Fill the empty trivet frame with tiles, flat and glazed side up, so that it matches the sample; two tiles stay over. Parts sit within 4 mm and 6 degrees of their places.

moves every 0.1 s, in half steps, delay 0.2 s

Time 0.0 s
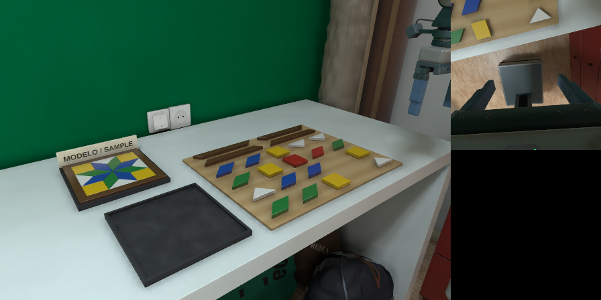C525 R609550409500600500589500545110e626434345

hold
B505500504
B518500515
B534501528
R496502504 B546502537
B548502539
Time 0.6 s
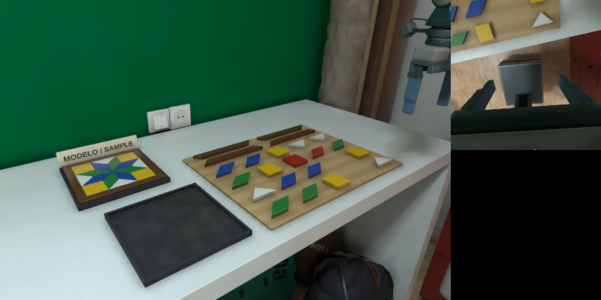C525 R602550414499600500587500549110e622433351

B542501533
B529501522
hold
R503498498
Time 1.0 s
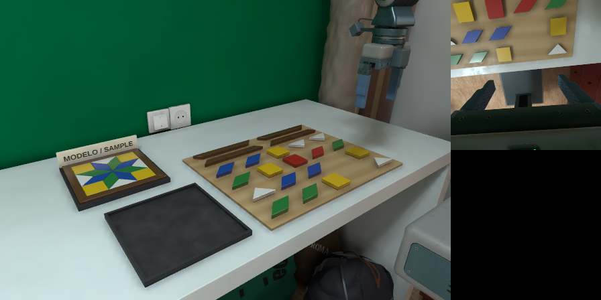C525 R583550426500600500582500557110e609434365

hold
hold
hold
hold
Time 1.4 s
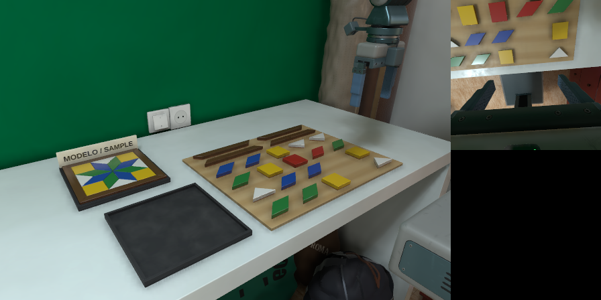C525 R583550426500600500582500557110e609433365

hold
hold
R495504509500504500500
R488510523500510500500
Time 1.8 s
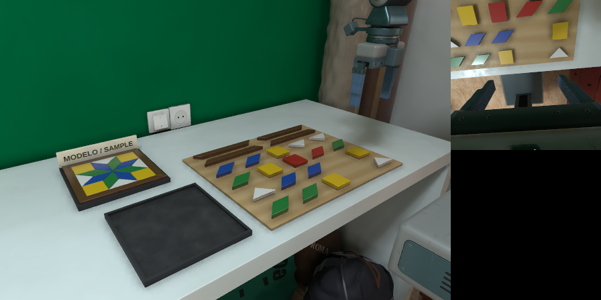C525 R583550426500600500582500557110e609433365

R475518543500522500500
R465526559500534500500
R456532573500546500500
R452534582500558500460
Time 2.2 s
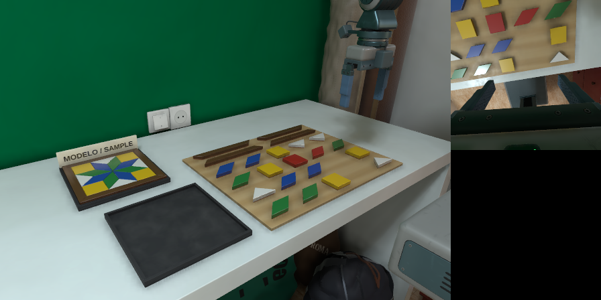C525 R578554434500600500590500544110e604437373

R454534580500564500460
R455532575502564499460
R456530573503564500500
R458530572503564500500
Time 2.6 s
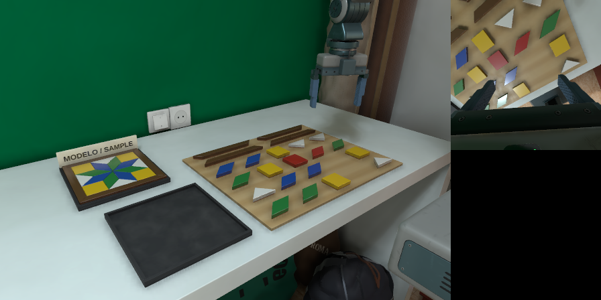C525 R568561451500600499600500500110e592446388

R458532572501564502460
R456532573500564500460
R454532577500564500461
R453534579503562500500
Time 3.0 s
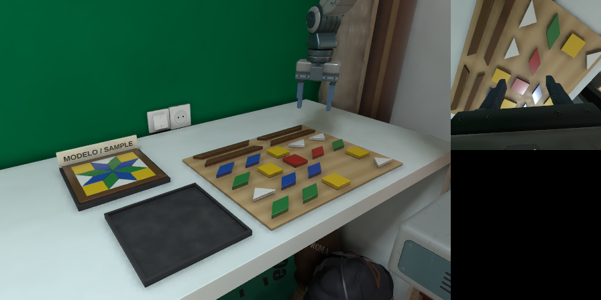C525 R559568466500600499589499454039e581458399

R454534580503554500500
R454532577503544500500
R458530569501528502500
R465526559501514502500
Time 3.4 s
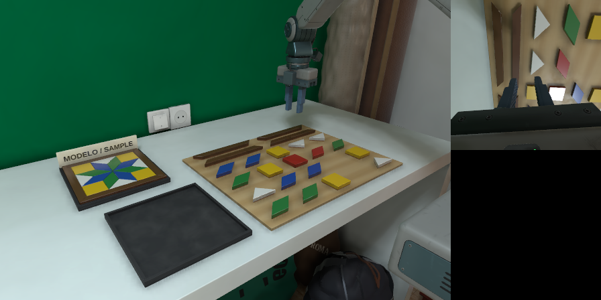C525 R550574481500600499566499425029e574471406

R473520547
R479516537
R486510527
R492506516
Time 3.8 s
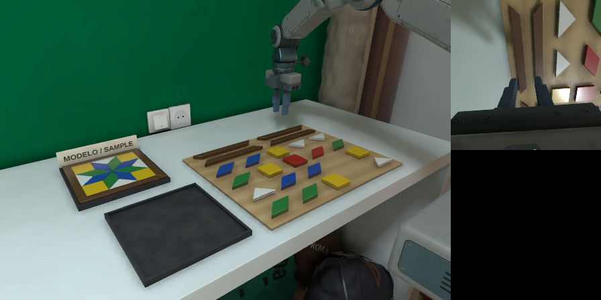C525 R542579494500600500558500419029e570489417

R497502505500500500500
hold
hold
hold
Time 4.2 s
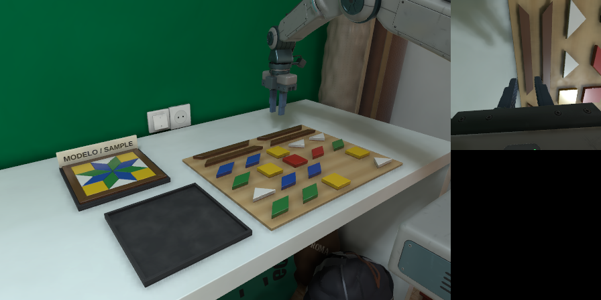C525 R541580496500600499558500419029e570493418

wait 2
R500512500
R499526498
R499542496500502500500
R499550493
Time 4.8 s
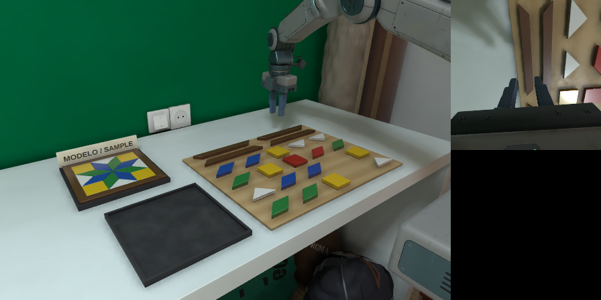C525 R541582496500600500558500419029e570493418

R501552494
R499546496
R500536497
R500528497500500500497
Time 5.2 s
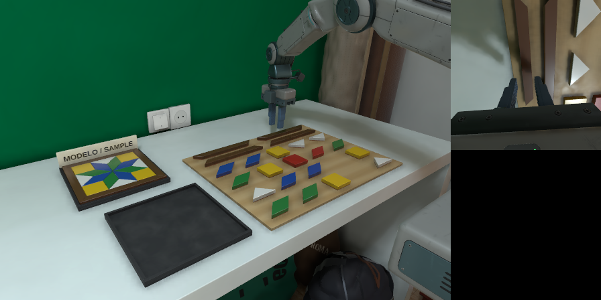C525 R541593494500600500558500418029e569498419

R500518500
R500510500500500500497
hold
R500502500500500500497
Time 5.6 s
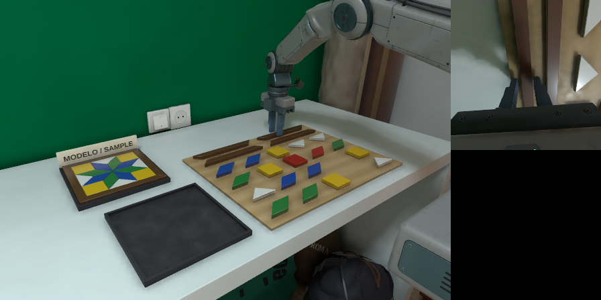C525 R541598494500600500558500418023e568501420

hold
R500500500500500500497
hold
R500500500500500500497
R500498500
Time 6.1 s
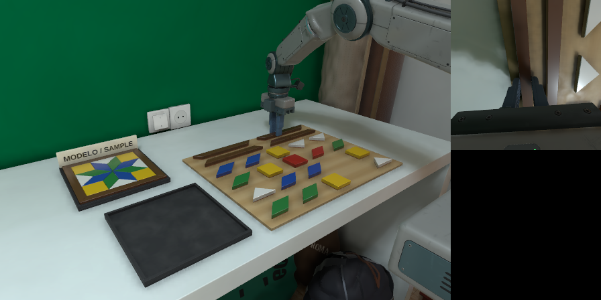C525 R541598494500600500557500418019e568501420

R500486500
R499470498
R495442491500496500500
R489420480500490500500
R475416453500482500500
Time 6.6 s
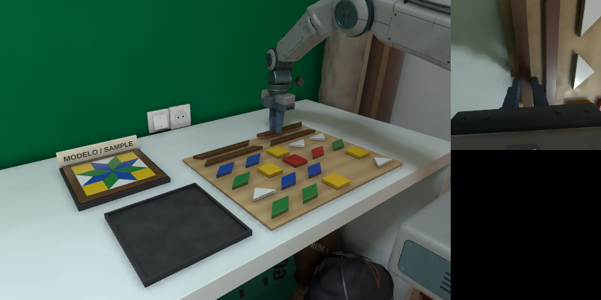C525 R541592493500600499558500419019e568496419

R460432427500474500500
R448460409500468500500
R444482398500466500500
R442496395499462498500
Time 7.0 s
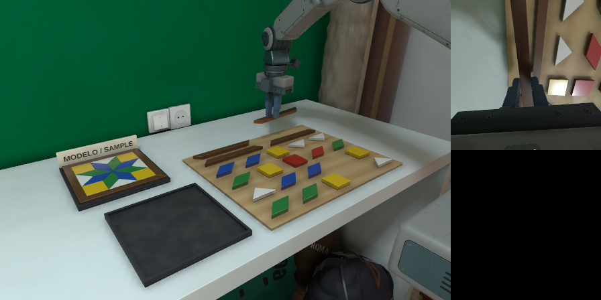C525 R533578480499600500572500431019e566480408

R442498395499458498500
R442500395500456500500
R442500395500456500500
R442498395500454500500
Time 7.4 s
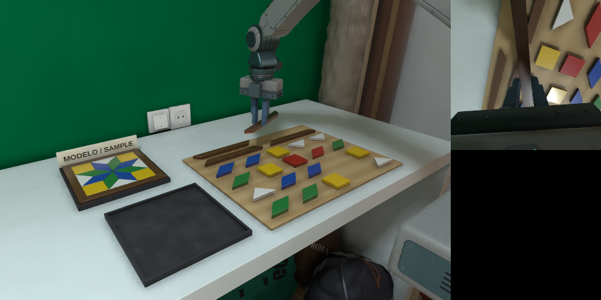C525 R521577457500600500589500455019e561471395

R440500397499452498500
R442500395499452498500
R441500394500452500500
R442498395498454501500
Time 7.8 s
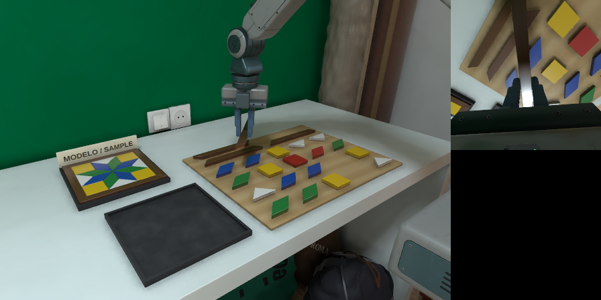C525 R510577437500600500599500485019e559467387

R443498397500454500500
R442500395500456500500
R439500395500458500500
R440498397499462498500
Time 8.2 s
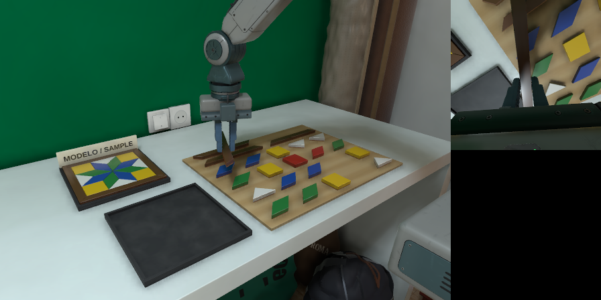C525 R497577414500600500598500519019e555464378

R442500395499464498500
R442500395500468500500
R442500395498472501500
R443498400498480501500
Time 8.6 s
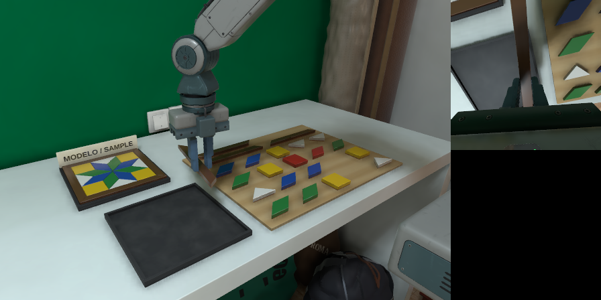C525 R483577389501600500587499549019e549465366

R447498404501488502500
R454500414501494502500
R458500426
R467500442
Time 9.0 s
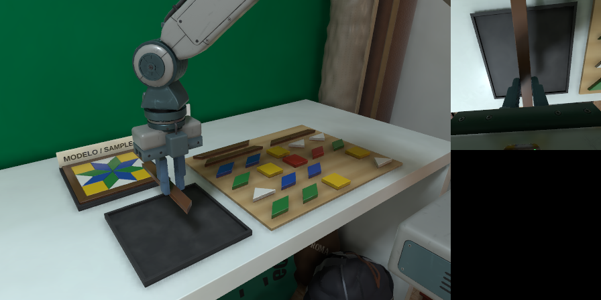C525 R472577368500600500582500558019e544469356

R474498454
R483498470
R492500483
R497500493
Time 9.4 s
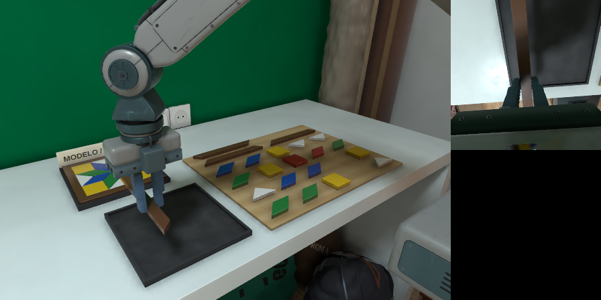C525 R467577358500600500582500558019e541472352

hold
R500498500
hold
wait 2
R497508500
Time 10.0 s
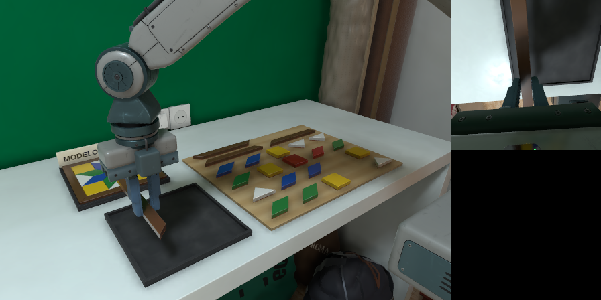C525 R466577357500600500582500558019e541473351

R493518501
R486534501
R478548502500498500500
R477554500
R478550502
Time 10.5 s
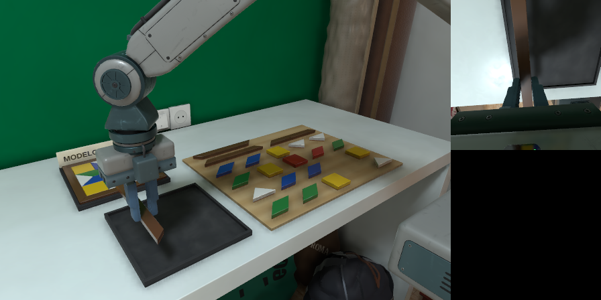C525 R463583357500600500582500558019e537478351

R483538501
R486530501
R492520499
R496512501
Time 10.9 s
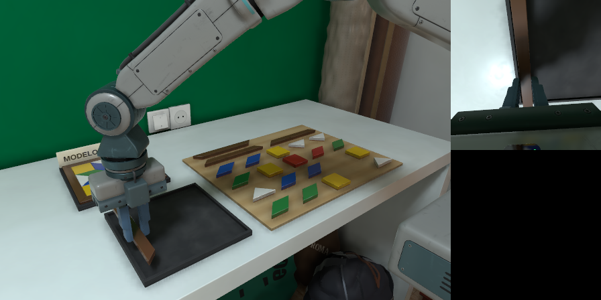C525 R460592357500600500581500558019e533485351

R498506501
hold
hold
hold
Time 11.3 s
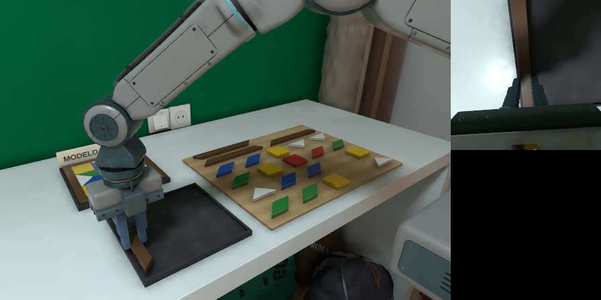C525 R458595357500600500581500558019e532489352

R500498500
hold
R500502500
R500506500
R500508500
R500508500
R502508499
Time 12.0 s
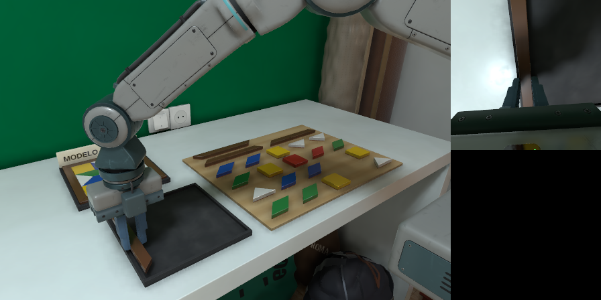C525 R458596357500600500581500558019e532489352

R502508499
R500506500
R500504500
R500502500
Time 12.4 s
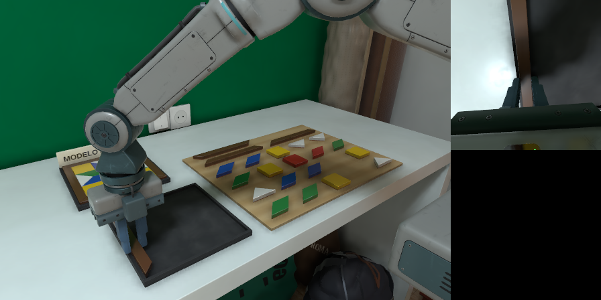C525 R458598357500600500581500558019e531490351

R500500500500498500500
R500500500
hold
R500500500500500500505
hold
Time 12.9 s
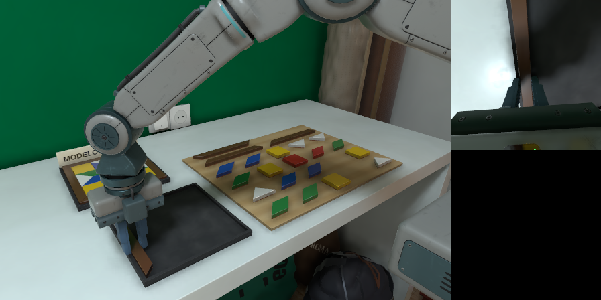C525 R458598357500600500581500558019e531491352

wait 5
R501500502
hold
hold
hold
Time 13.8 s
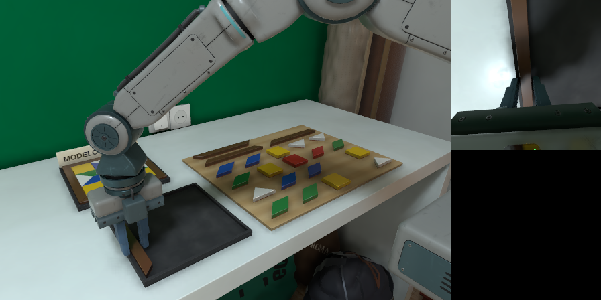C525 R458598357500600500581500558024e531491352

R500486500
R502472503
R512452516500504500500
R525442534500510500500
R547450565500518500500
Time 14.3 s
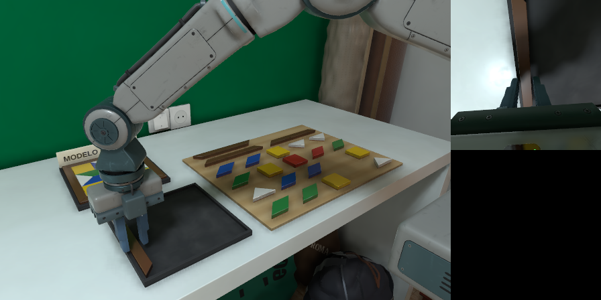C525 R459595358500600500581500558024e533486352

R565468591500528500500
R574486605500536500500
R576494608500542500505
R578500607499546498500
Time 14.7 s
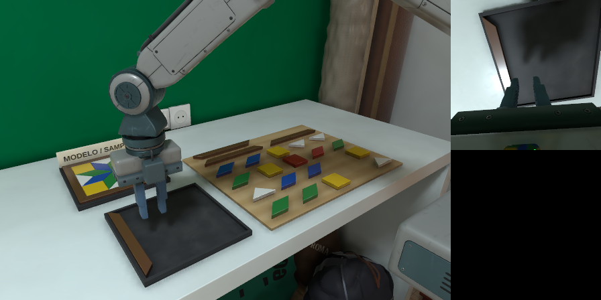C525 R469585373500600500590500544024e540475359

R578500607499548498500
R578500607500550500500
R576498605500552500500
R576498605500554500500
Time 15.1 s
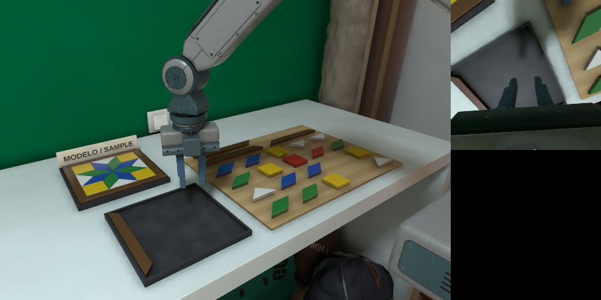C525 R484585394500600500599500516029e545470367

R576500608502556499500
R576500608502554499500
R578500607500552500500
R578500607500552500500
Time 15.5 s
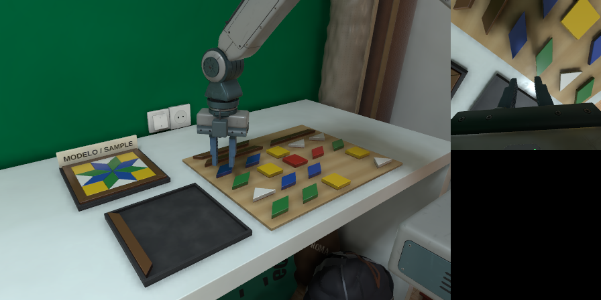C525 R502585419500600500596500471029e552468379

R578500607500550500500
R576500605500544500500
R575500607500540500500
R575500607502538499500
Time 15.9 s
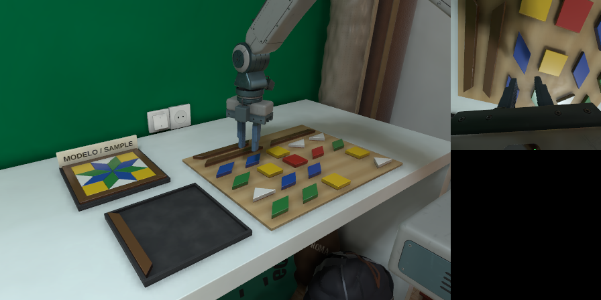C525 R518585443500600499578500438029e558470390

R574500602502532499500
R568500594500520500500
R561500587500510500500
R553500573
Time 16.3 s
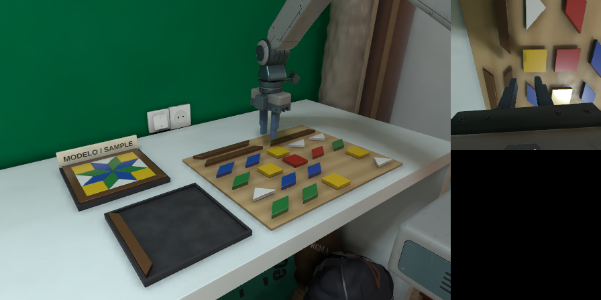C525 R532585462500600500561500421029e561474399

R546500561
R534500549
R526500538
R517498525
